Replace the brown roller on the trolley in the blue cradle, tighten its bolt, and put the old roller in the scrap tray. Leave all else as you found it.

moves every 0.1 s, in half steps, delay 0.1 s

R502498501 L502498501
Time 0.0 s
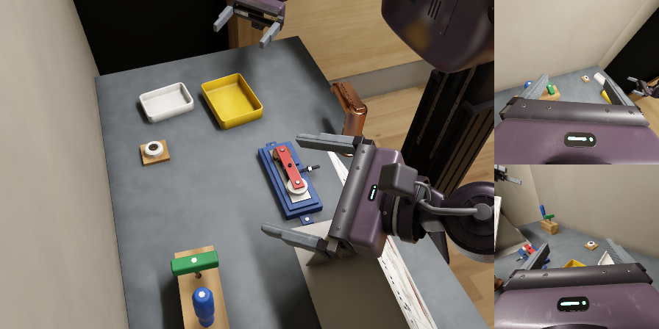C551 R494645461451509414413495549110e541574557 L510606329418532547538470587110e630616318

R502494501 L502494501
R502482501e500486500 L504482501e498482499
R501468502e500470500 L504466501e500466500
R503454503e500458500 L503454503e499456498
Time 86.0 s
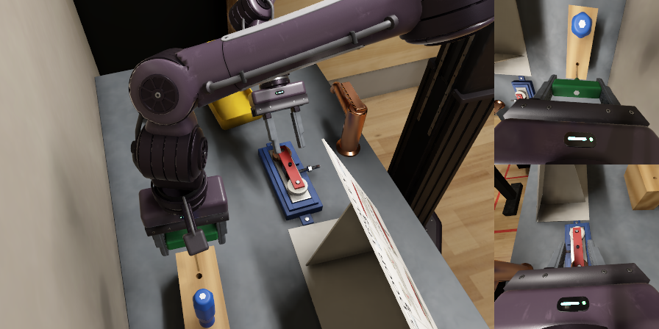C551 R520668396522566428404500471041e530619516 L478647331500600500402500479075e548553348

hold
L505496507
hold
hold
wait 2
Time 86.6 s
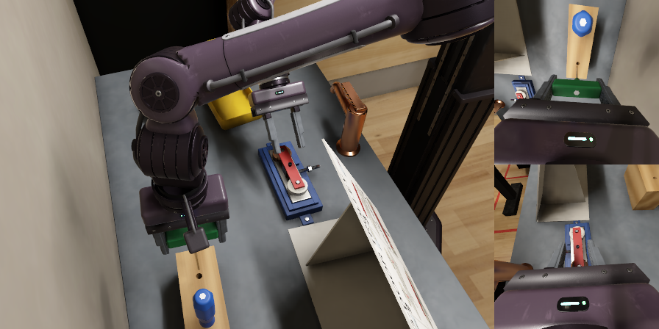C551 R521668396522566428404500471041e530619516 L478647331500600500402500479075e548553348

L503498505
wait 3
L504502503
L504506503
L502514502
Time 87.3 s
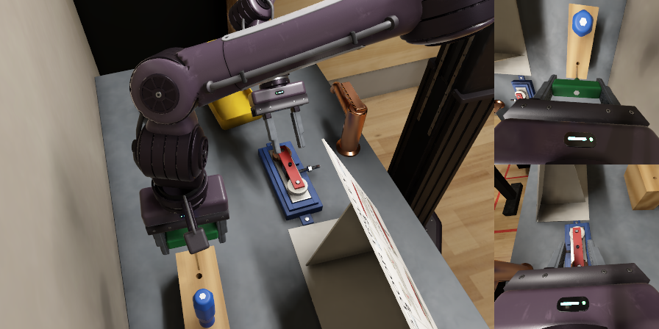C551 R521668396522566428404500471041e530619516 L478648331500600500402500479075e548553348

L502518500
L502520502e487528508
L502520502e487530508
L504526503
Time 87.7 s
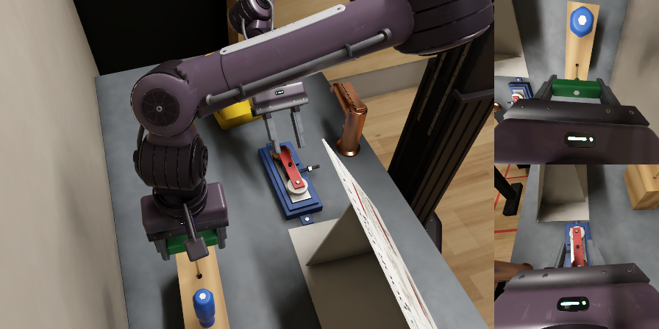C551 R520668396522566428404500471041e530619516 L477653331500600500402500479075e547558349

L503532505
L503542505
L504550503
L504546503
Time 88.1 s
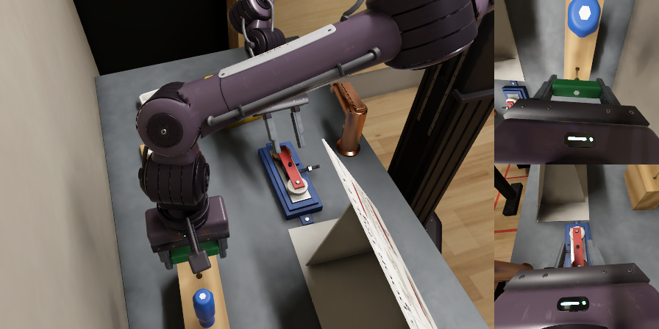C551 R521668396522566428404500471041e530619516 L477662331500600500402500479075e545564351

L504536503
L504522503
L505510505
L505502505
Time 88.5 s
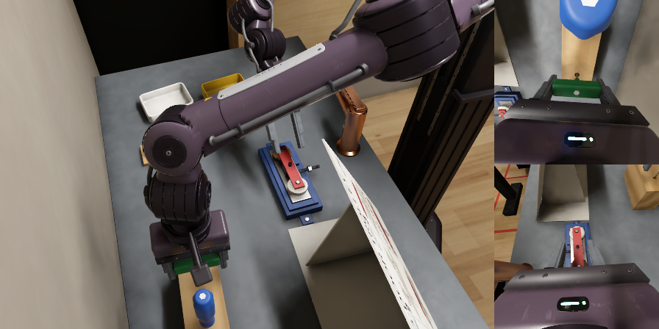C551 R520668396522566428404500471041e530619516 L477668331500600500402500479075e544568353

hold
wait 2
L506498503500500500524
hold
hold
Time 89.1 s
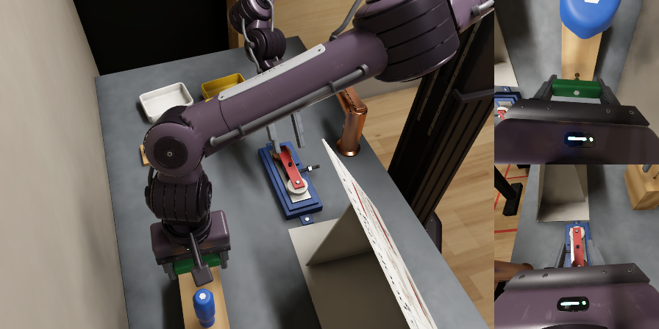C551 R520668396522566428404500471041e530619516 L477669331500600500402500479081e544568353

hold
hold
hold
hold
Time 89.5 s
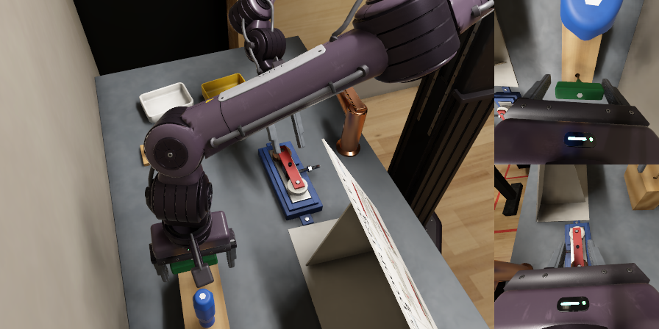C551 R520668396522566428404500471041e530619516 L477669331500600500402500479099e544568353

hold
R501506504 L503488505
R501514504 L503478505
R501524506 L506464503
R501530506498498502494 L506454503
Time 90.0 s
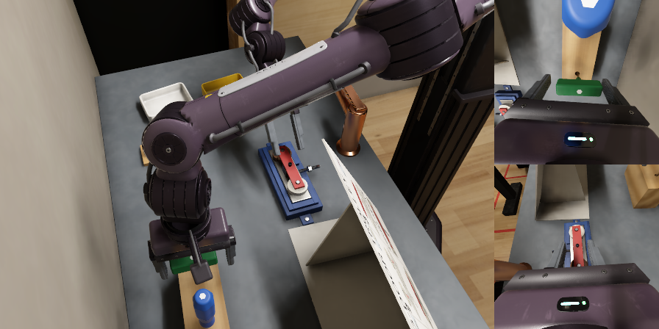C551 R520671396522566428404500471041e530619516 L477666331500600500402500479099e544567352

R501530506 L506448503
R499526506 L505450505
R501518504 L503462505
R502510502 L504474503
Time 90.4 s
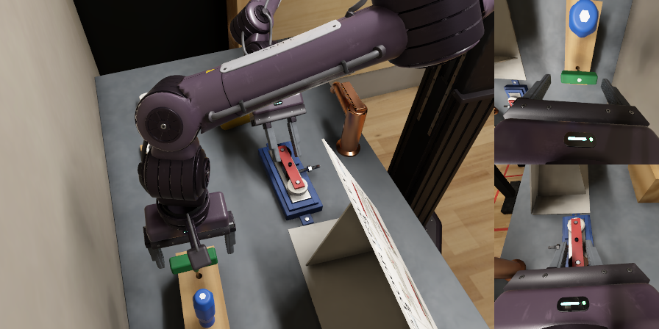C551 R520677397522565428405500470035e532620516 L477655331500600500402500479099e547560349

R502504502
hold
hold
R502498502500500500464
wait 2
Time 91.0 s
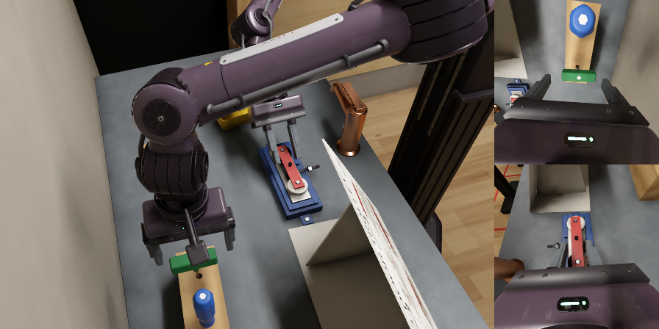C551 R520678397522566428405500470035e532620516 L477654331500600500402500479099e547559349

hold
hold
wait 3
R502496502
R502492502
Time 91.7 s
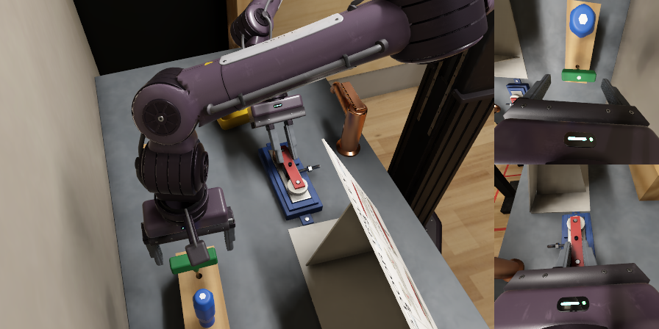C551 R520678397522566428405500470021e532620516 L477654331500600500402500479099e547559349

R502486502
R502484502
R502486502
R502490502
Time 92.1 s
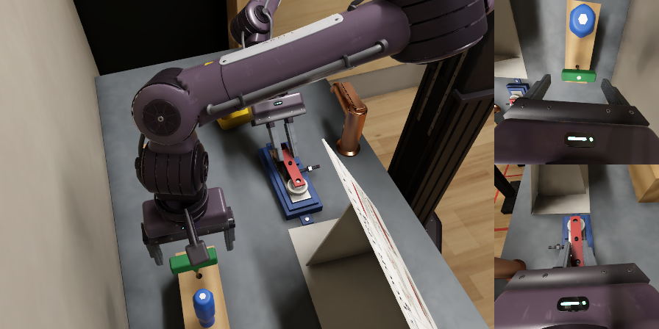C551 R520676397522566428405500470021e531620516 L477654331500600500402500479099e547559349

R502494502
hold
hold
R501490504 L503494517500508502497
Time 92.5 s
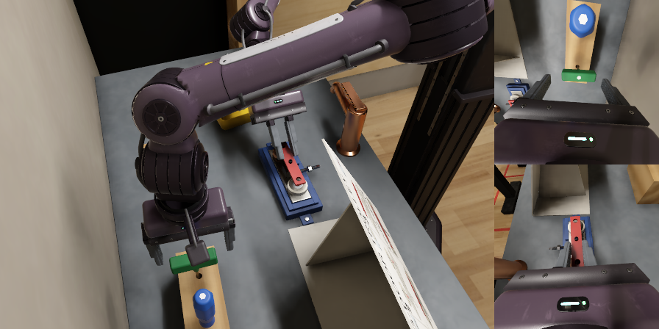C551 R520675397522566428405500470021e531620517 L477654331500600500402500479099e547559349

R501480506 L503490533501518504500
R500470514 L504484555503534509500
R500466528 L505482576502548512500
R500464551 L504480590502558516500e528472478
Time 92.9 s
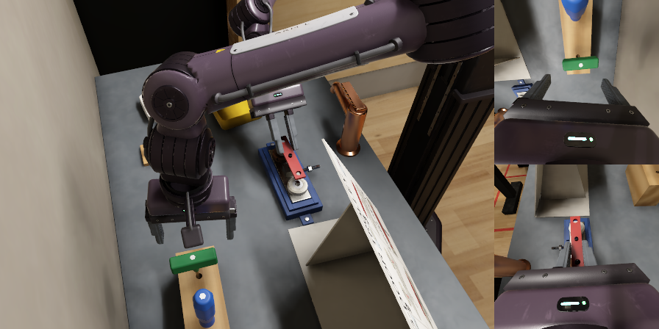C551 R520671398522566428405500470021e530619518 L477652339495600502400495498098e550556346

R499468575 L507482596501562518481
R498474593 L511486597499564520500
R501480601 L514490595497566520488
R506484602 L520496590497566520500
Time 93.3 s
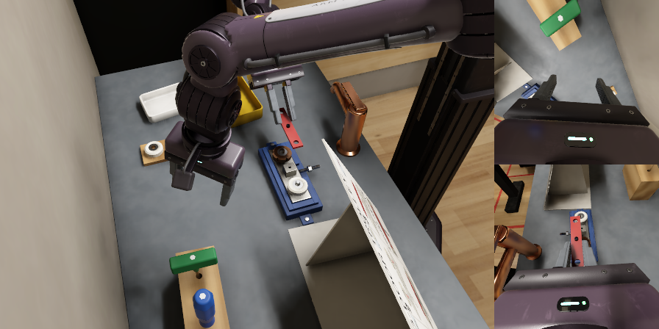C551 R520664418522566428404499470021e533614537 L480649362482598507415481549070e559550339

R510486603e532468584 L527502587495564521494
R515488601e538464583 L536510580492562523500
R523492603 L543516577490562525500
R529494602 L550524572488562524500e523528481
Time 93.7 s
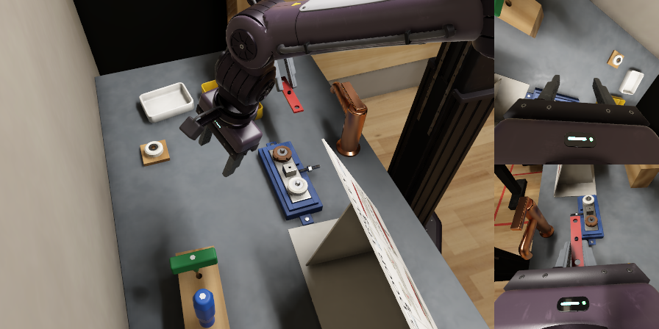C551 R523662441522566428405500470021e541605557 L487651380470595513453473584064e564550336

R533498598 L554530569486562524500e523534481
R538502595 L563536564484560526500e525538482
R542502594 L567540561484560528497e529546480
R543504586 L572544558482560528500e533554481
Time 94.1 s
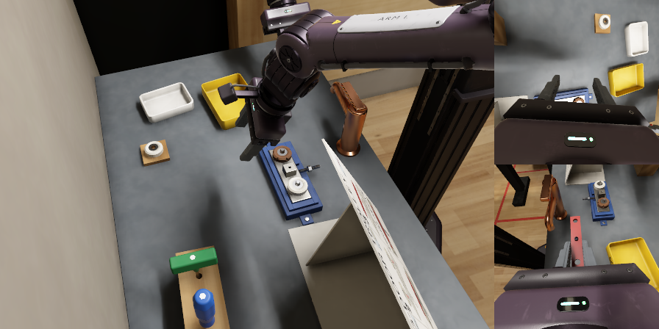C551 R531662462522566428405500470021e552589573 L500659395459589519501480598064e570558331

R539504573 L575548554480556527500e533558485
R530504553502500500500 L566548545482548526500e530556492
R519502533 L553546535484538522500e525550494
R510500516 L535536522490526515500e516538498
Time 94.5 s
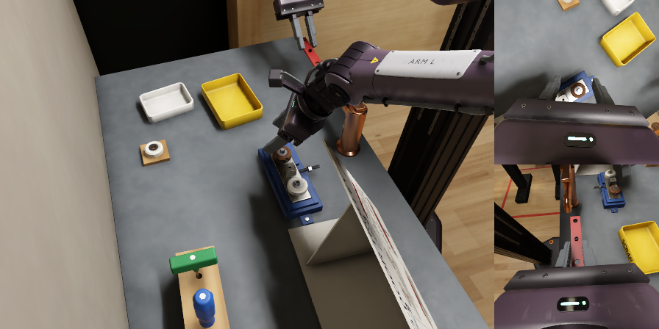C551 R537662474522566428404500470021e555577578 L513668404452584523535495594061e575568329

L519524511495514507500e508524501
L508512503e504512501
hold
hold
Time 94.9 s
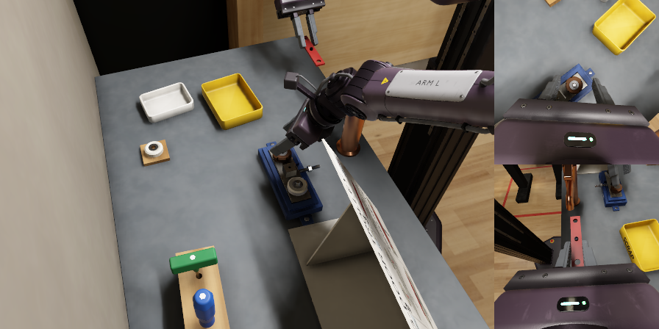C551 R538662475522566428405500470021e556574578 L516673406449583524543500590061e578574329

hold
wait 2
R502500498 L500500498
L499500496
R502498498
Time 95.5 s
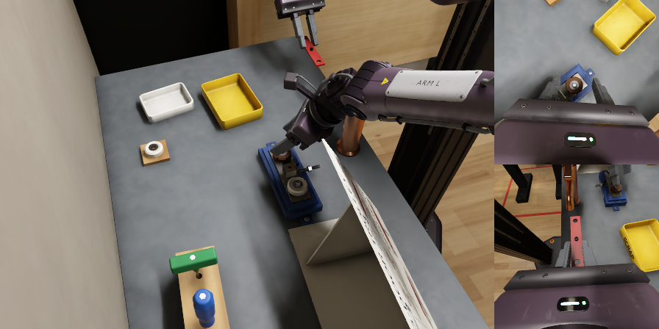C551 R538663475522566428405500470021e556575578 L516673406450583524543500590061e578573329

hold
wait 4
L502506500
L502514500500500500497
L502522498
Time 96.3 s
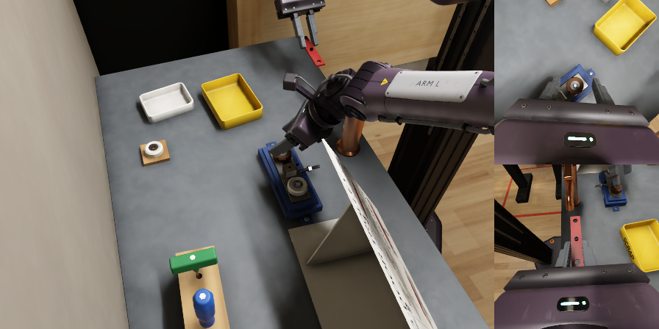C551 R538662475522566428405500470021e556575578 L516674406450583524543500590061e578574329

L502528498e497522506
L502530498
L502524498
L502516498500502500495
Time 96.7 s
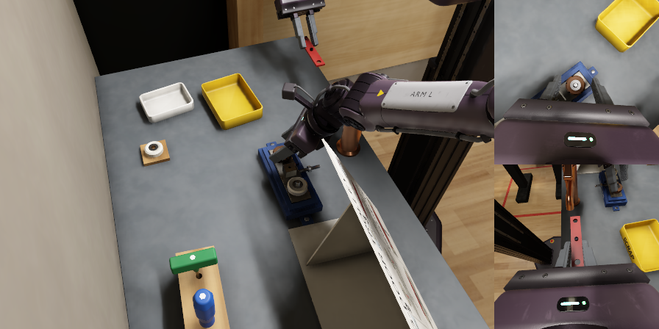C551 R538663475522566428405500470021e556575578 L516680406450583524543500590058e577578330

L502510500
L502502500
hold
L502498498500500500460
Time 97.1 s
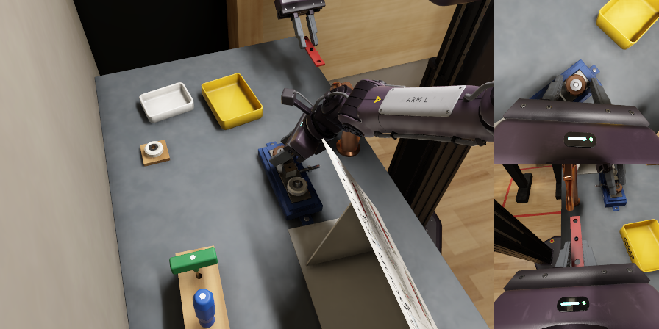C551 R538663475522566428405500470021e556575578 L516682406450583525544500590053e576579330

L502500500500500500460
L502500500500498500460
hold
hold
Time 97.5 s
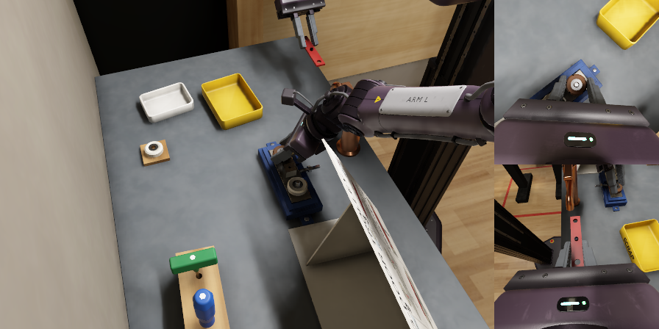C551 R538662475522566428405500470021e556575578 L516681406450583524543500590040e576579330

hold
L502494500
L502488500
L502478500
L502470500
